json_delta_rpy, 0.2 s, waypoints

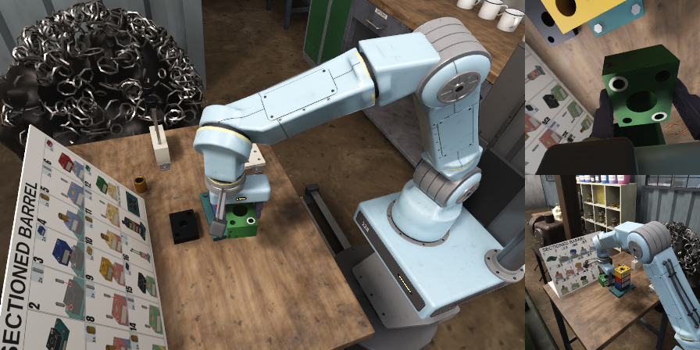R 596 -25 142, 1 0 -100, -98 19 -1, 56. Base. Camera 702 363 667, -29 -64 -72, -93 35 7

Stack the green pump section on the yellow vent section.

{"arm": {"position": {"x": 0.0, "y": -29.5, "z": 53.0}, "rotation": {"roll": 0.2, "pitch": 0.5, "yaw": 4.0}, "grip": 0.64}}
